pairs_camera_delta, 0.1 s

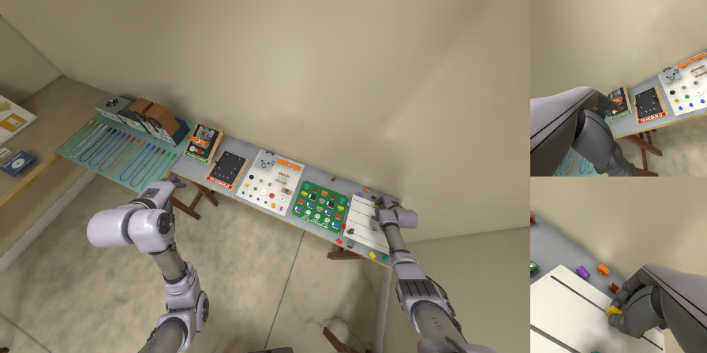R 584 157 921, 1 42 91, 42 -82 38, 4, tips 15 37 124, 21 56 125, 5 56 125, -11 40 64, -27 38 57. L -290 81 579, -7 38 92, -5 92 -38, 96, tips 15 12 123, 26 -105 124, 5 -106 125, -16 -106 122, -40 -102 103. Base. Head -6 64. Camera 930, 0 -43 -90

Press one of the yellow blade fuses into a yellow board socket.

R: position x=+0 y=-4 z=-9 grip=-4 thumb thumb_x=+2 thumb_y=+15 thumb_z=-5 index index_x=-1 index_y=-10 index_z=-4 middle middle_x=+0 middle_y=-8 middle_z=-4 ring ring_x=+0 ring_y=+0 ring_z=-3 little little_x=+0 little_y=+0 little_z=-2 | L: thumb thumb_x=+0 thumb_y=+0 thumb_z=+0 little little_x=+0 little_y=+0 little_z=+0 | base forward=+0 left=+0 turn_left=+0.0
